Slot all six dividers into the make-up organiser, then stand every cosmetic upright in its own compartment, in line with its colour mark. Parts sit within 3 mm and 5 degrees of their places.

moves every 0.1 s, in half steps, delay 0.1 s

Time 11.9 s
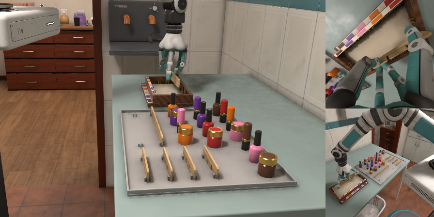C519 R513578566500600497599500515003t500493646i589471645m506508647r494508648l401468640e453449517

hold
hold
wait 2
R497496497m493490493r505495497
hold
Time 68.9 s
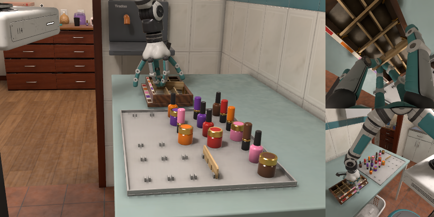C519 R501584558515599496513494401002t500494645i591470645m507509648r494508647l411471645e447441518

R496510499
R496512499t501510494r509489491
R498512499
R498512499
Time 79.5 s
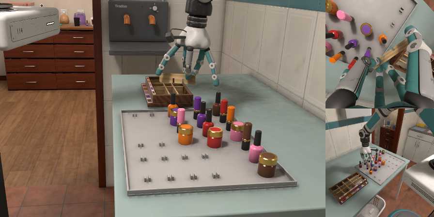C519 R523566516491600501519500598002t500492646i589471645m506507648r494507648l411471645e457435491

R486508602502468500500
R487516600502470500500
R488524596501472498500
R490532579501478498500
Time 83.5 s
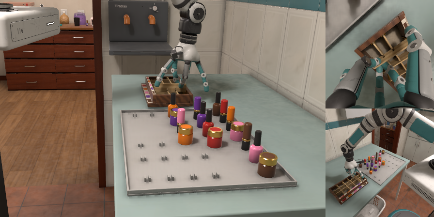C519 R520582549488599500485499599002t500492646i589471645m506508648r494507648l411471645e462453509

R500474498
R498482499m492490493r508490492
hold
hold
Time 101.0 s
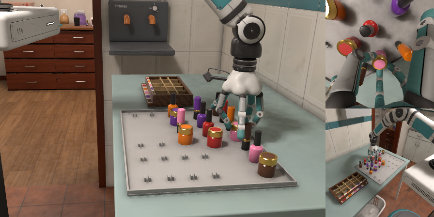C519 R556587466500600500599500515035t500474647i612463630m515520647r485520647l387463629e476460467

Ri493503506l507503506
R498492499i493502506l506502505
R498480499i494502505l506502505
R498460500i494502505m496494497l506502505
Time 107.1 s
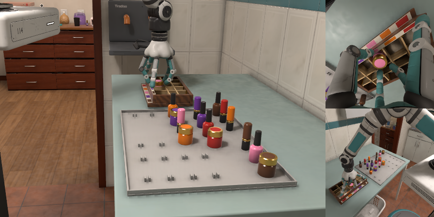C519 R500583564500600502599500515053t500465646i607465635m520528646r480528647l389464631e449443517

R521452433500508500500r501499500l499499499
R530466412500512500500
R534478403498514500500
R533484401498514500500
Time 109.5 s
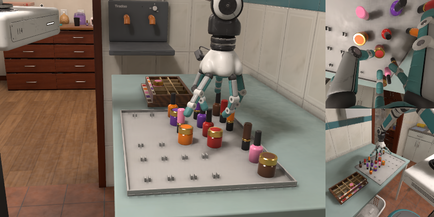C519 R539573454500600500590500456050t500467646i613464629m519527646r481527647l387463629e465440461

hold
hold
R498498499
hold
R498502499
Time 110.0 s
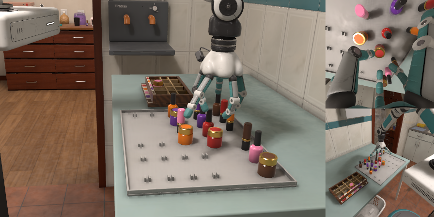C519 R539573454500600500590500456050t500467646i613464629m519527646r481527647l387463629e465440461

R498512499
R496526499
R496540499
R496548499
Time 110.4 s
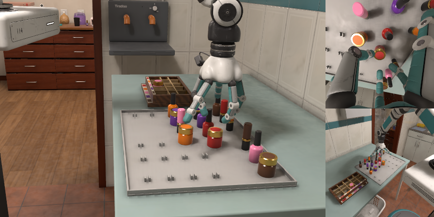C519 R539577454500600500590500456050t500467646i613464629m519527646r481527647l387463629e466442461

R496544499
R498534499
R498520499
R498510499
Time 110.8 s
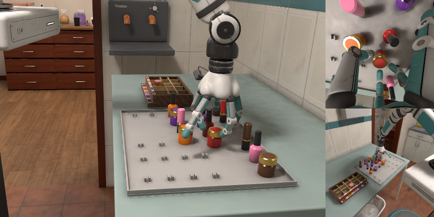C519 R538587454500600500590500456050t500467646i613464629m519527646r481527647l387463629e470447460

hold
hold
R498498499500502500500
hold
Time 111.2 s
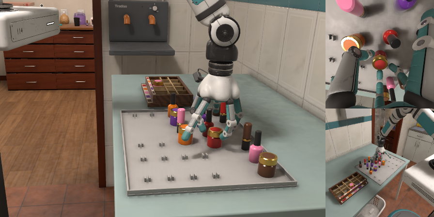C519 R538587454500600500590500455050t500467646i613464629m519527646r481527647l387463629e471448460

hold
Rt500503500m499498500r502497500
Rt500505500m498496500r503496500
Rr503496500
Rt500505500m498496500r503496500
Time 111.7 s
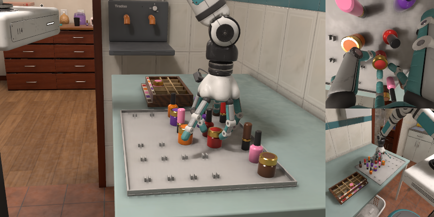C519 R538587454500600500589500455043t500471646i613464629m518524646r483524647l387463629e471448460

Rt500505500m497497500r503496500
Rt500505500m497497500r503496500
Rt500505500m497497500r503495500
Rt500502499m499499499r501498499
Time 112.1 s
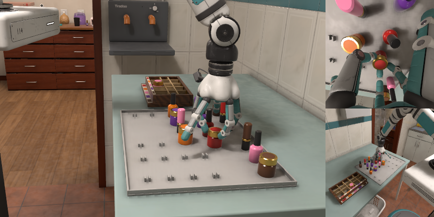C519 R538587454500600500589500455035t500476647i613464629m516521647r485520648l387463629e471448460

Rt500506497i498500501m497496498r504495497l503501503
Rt500510495i495501504m495493496r506492495l506502505
R500492498t500511495i494502505m494492496r506491495l506502505
R498480499t500511495i494502505m494492496r506491495l506502505
R498460500i494502505l506502505
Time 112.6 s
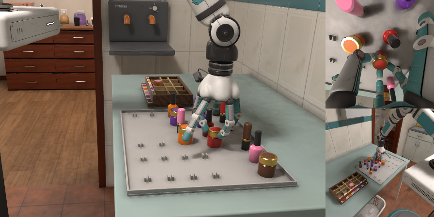C519 R538587454500600500589500455033t500477647i609465633m515521646r486520647l392465633e471448460

R499436502i494502505l506502505
R494416510i494502504l506502504
R489404521i494502504l506502504
R482416546i494502504l506502504
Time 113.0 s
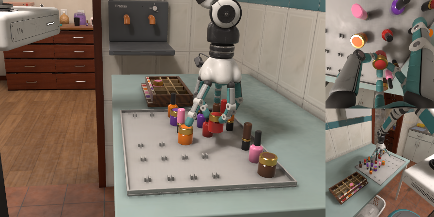C519 R538575455500600500589500455033t500477647i602467638m515521646r486519647l399467639e465440461

R474446572i493502504l506502504
R469476592
R467492601
R465498601i497501502
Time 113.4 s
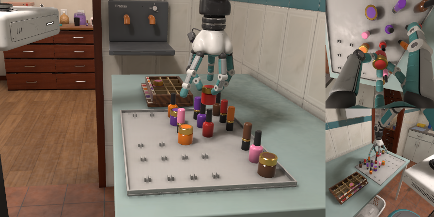C519 R533562470500600500589500455033t500477647i594469643m515521646r486519647l406469643e458431469

R465498599
R465496599
R465498601
R465498601i501500499r507492496l499500499
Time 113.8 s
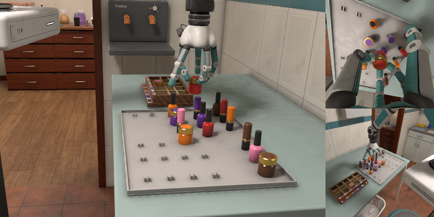C519 R526562493500600499589500455033t500477647i591470645m515521646r486519647l407469644e454428479

R465498601
R465498599
R465498599i498501500l502501501
R467496599
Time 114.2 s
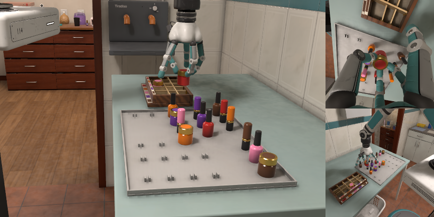C519 R519562515500600499589500455033t500477647i592470644m515521646r486520647l406469643e451428490

R467496599
R465498601
R463498602
R465498599i500500501l502500501
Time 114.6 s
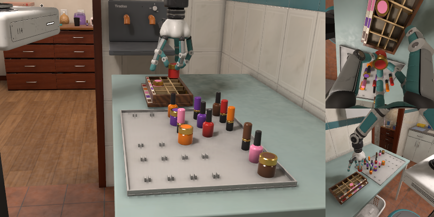C519 R512562538500600499589500455033t500477647i589471644m515521646r486520647l408470644e448429500

R465498599
R465500599
R465500599
R467504599
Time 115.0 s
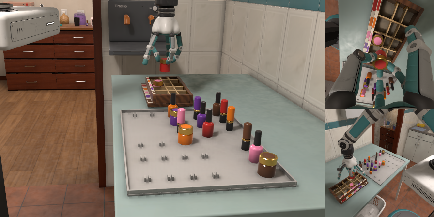C519 R505562560500600499589500455033t500477647i590471645m515521646r486520647l410470645e445433510

R467508599
R469516590
R472524573
R481526548
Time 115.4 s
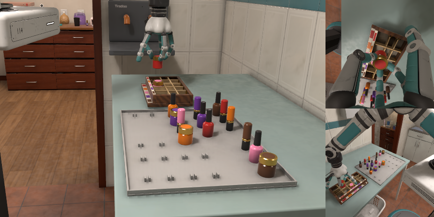C519 R498565582500600499589500455033t500477647i589471645m515521646r486520647l410470645e442441521

R491522523
R495514505
hold
hold
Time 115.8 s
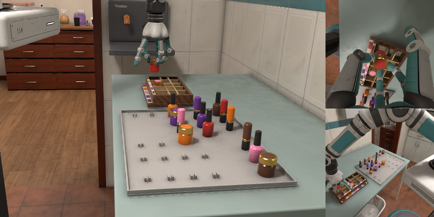C519 R495570589500600500589500455033t500477647i589471645m515520646r486520647l410470645e443446526

hold
R500504498
R500512498
R500524498
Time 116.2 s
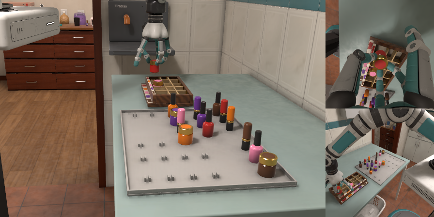C519 R495571589500600500589500455033t500477647i589471645m515520646r486520647l410470645e443447526

R500532498
R500538498
R497538497500498498500r506491495
R497534497
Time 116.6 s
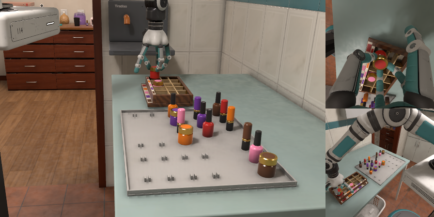C519 R496578589500600500589500455033t500477647i589471645m515520646r486520647l410470645e444451528

R498526499502500500500
R498516499
R498508499
hold
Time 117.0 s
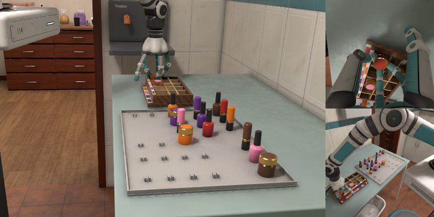C519 R496585589500600500589500455033t500477647i589471645m515520646r486519647l410470645e445455529

hold
Rt500506497m497496498r503496498
Rt500499500m500499500r500499500
Rm500501500r500501500
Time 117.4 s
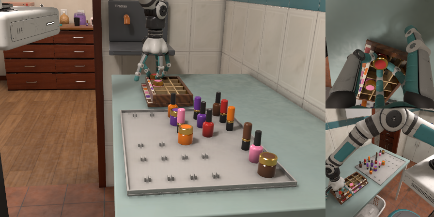C519 R496585589500600500589500455033t500476647i589471645m515521646r486520647l410470645e446455529

Rm500501500r500501500
Rt500499500m501501500r500501500
Rm501501500r499501500
Rt500495500i502499499m503504500r497505500l499500499
Rt500491500i512496493m504505500r495508500l488496493
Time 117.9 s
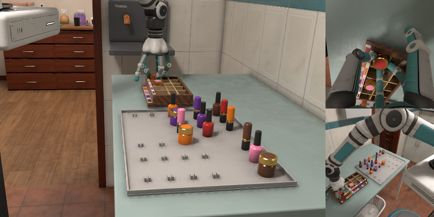C519 R496585589500600500589500455036t500474647i589471645m516522647r485520647l410470645e445455529

Rt500491500i516495490m503504500r494508500l484495490
R497500497t500493500i516495489r495507500l484495489
Rt500495500i512496491m500501500l490497492
Ri508497493m499500500r500501500l492498493
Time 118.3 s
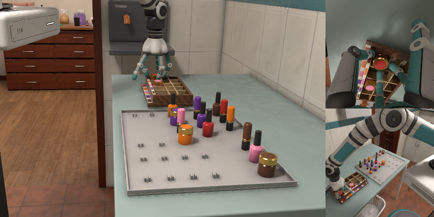C519 R496585589500600500589500455051t500467646i603467637m520527647r480528646l396466636e446455529

Rt500498501i505498495r502498500
Ri503499497r502497500
Rt500500501
hold
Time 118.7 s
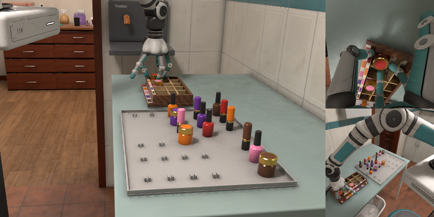C519 R496585589500600500589500455051t500465646i612464629m519527647r481527646l388464630e446455529

Rt500500501
Rt500501501
R500494498
R500482498
R502464489t500501500
R502446473500498498500
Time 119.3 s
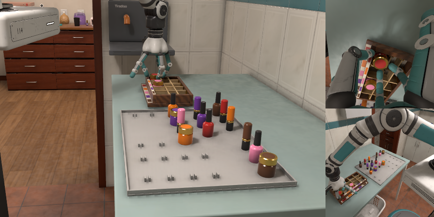C519 R496584589500600500589500455050t500466647i613463629m519527647r481527646l388464630e445454529

R506444447500494500500
R513456419500490500500
R518474399500490500500
R517484393498488500500
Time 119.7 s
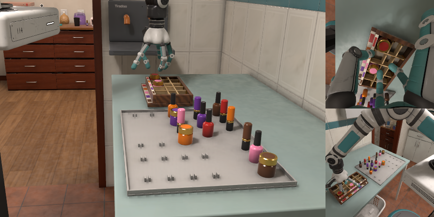C519 R498573578501600500591500459050t500467647i613463629m519527647r481527646l388464630e445443522

R517490391498486500500
R517494391500486500500
R517496391500486500500
R519496392500484500500
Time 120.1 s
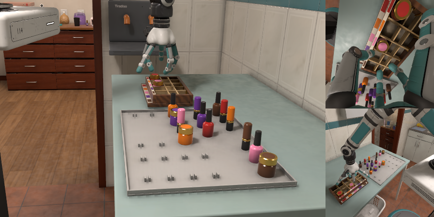C519 R502571555500600501595500468050t500467647i613463629m519527647r481527646l388464630e447435510

R519498392498484500500
R517498391498484500500
R517498393500484498500
R517498391500484500500
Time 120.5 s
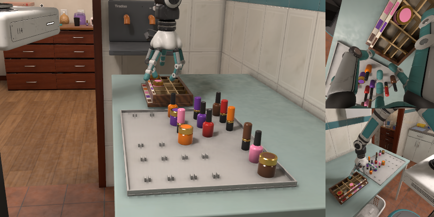C519 R506571531500600501598500480050t500467647i613463629m519527647r481527646l388464630e449430499

R518498390498484500500
R518498390498484500500
R517498393500484498500
R517498393500484498500
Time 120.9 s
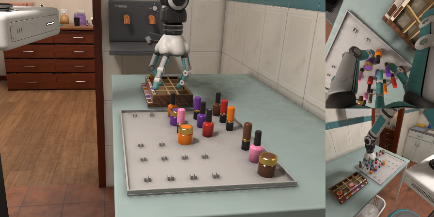C519 R511571508500600501600500493050t500467647i613463629m519527647r481527646l388464630e452428487

R517498393498484500500
R519498392498486500500
R519498392500486500500
R517498393500486500500
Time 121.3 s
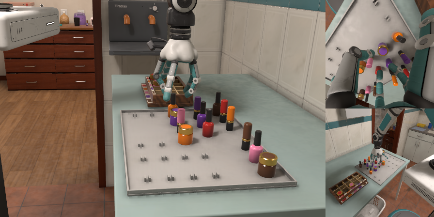C519 R515571484500600501600500504050t500467647i613463629m519527647r481527646l388464630e454427475

R515500402498488499500
R512502415498492499500
R509506436500494500500
R505508462
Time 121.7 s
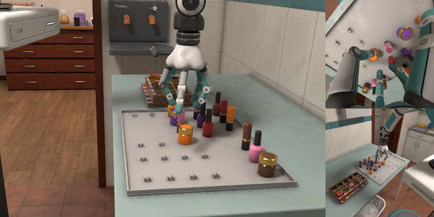C519 R519572463500600501599500513050t500467647i613463629m519527647r481527646l388464630e456429465

R502506481
hold
hold
hold
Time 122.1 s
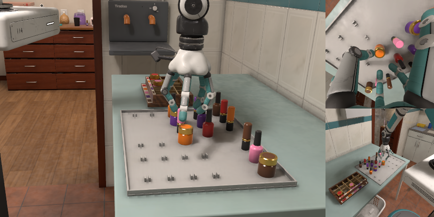C519 R520573458500600501599500515050t500467647i613463629m519527647r481527646l388464630e457430462

hold
R498508499
R498518499
R498534499498500499500
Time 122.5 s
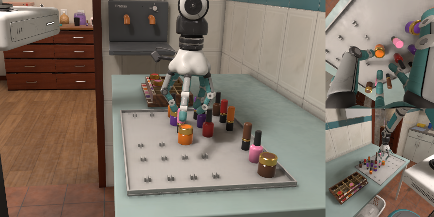C519 R520574458500600501599500515050t500467647i613463629m519527647r481527646l388464630e458430462

R496546499
R496548499
R498540499500500500500
R498528499
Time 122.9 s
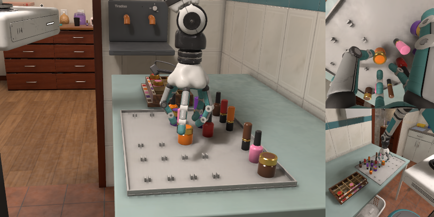C519 R520583458500600500599500515050t500467647i613463629m519527647r481527646l388464630e462436462

R498516499
hold
R498500499
hold
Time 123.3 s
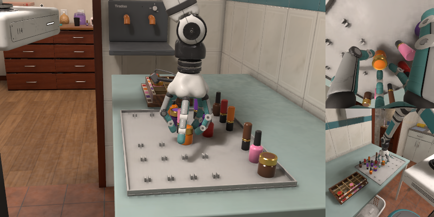C519 R520588458500600500599500515050t500467647i613463629m519527647r481527646l388464630e465439462

hold
Rt500503499m499499500r500499500
Rt500506499m498496500r502497500
Rr502497500
Rt500505500m497496500r503497500
Rt500504500m497496500r503497500
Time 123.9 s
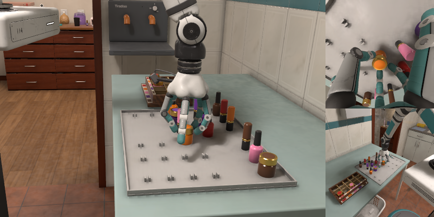C519 R520588458500600500599500515043t500472646i613463629m517524647r482525646l388464630e465439462

Rt500504500m497496500r502497500
Rt500499500m497496500r502496500
Rm500499500r502496500
Rm500500499r503496500
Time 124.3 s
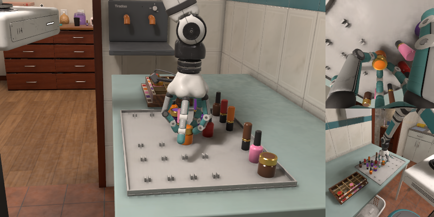C519 R520587458500600500599500515036t500474647i613463629m515521647r485521646l388464630e465439462

Rt500503499m498498499r501500500
Rt500507498i497501502m496495498r502497498l502500502
Rt500509497i494502505m495493497r503495497l506502505
R498496499i494502505
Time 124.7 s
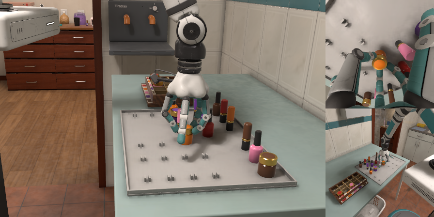C519 R520588458500600500599500515034t500474646i611464631m514520647r486520646l389464630e465439462

R498486499i494502505m495493497r504495497l506502505
R498472499i494502505l506502505
R498446500i494502504l506502504
R497424505i494502504l506502504
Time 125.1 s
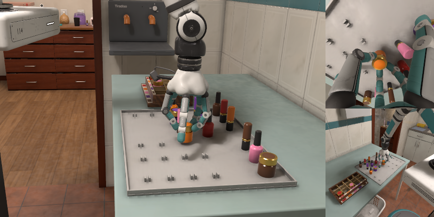C519 R520585458500600500599500515033t500475647i605466636m514519647r486519646l395466636e463437462

R494408518t500509496i494502504m495493496r504495497l506502504
R492406535t500510496i494502504m494492496r505494497l507502504
R485432565t500511495i494502504m494491495r505493496l507502504
R481464591i493502504l507502504
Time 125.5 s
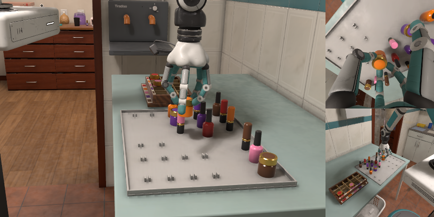C519 R519567462500600500599500515033t500475647i597468641m514519647r486519646l403468641e453426465

R480488604i493502503l506502503
R479496606
R477498607
R476498605
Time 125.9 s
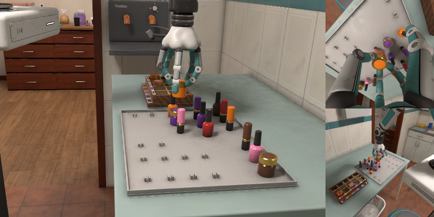C519 R515562484500600499599500515032t500475647i589471645m514519647r486519646l410471645e449422475

R476498605
R479498606
R479498606t500507496m496493496r503496498
R479498606t500508496m495492496r504495498
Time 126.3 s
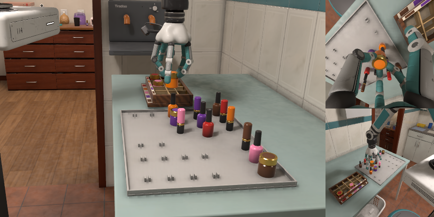C519 R510562508500600499599500515032t500475647i589471645m514519647r486519646l411471645e447423486

R477498607m496493496r503496498
R479498606t500509496m495493496
R476498605t500508497
R476498605t500509496r504495497
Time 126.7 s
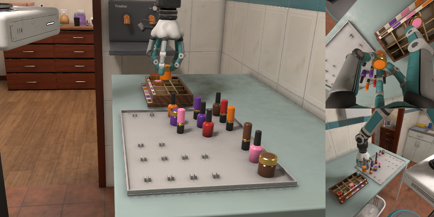C519 R506562532500600499599500515033t500475646i589471645m514519646r486519646l411471645e445426497

R479498606t500510496m495491496r504494497
R479502606t500511495m494491495r505494497
R478506604
R479512600
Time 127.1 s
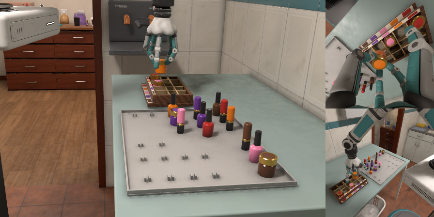C519 R502563555500600499599500515032t500475646i589471645m514519646r486519646l411471645e443431508

R482520585t500509496m495492496r504495497
R485526565t500510495m494491495r504494497
R491524537t500509496m495492496r504495498
R493520514t500508496r503496498
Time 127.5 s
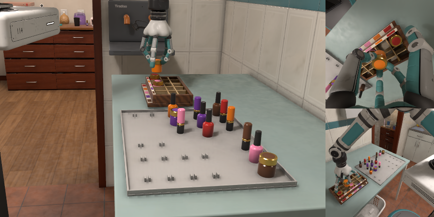C519 R498567575500600499599500515032t500475646i589471645m513519646r486519646l411471645e443439519

R496510501t500507497m496493497
hold
hold
R500504498
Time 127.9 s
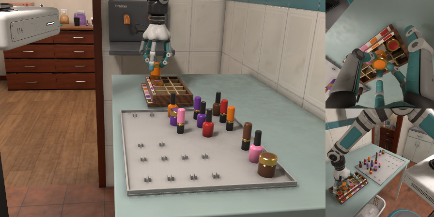C519 R497571577500600499599500515033t500475646i589471645m514519647r486519646l411471645e444441520

R500512498
R500524498
R500532498
R500538498
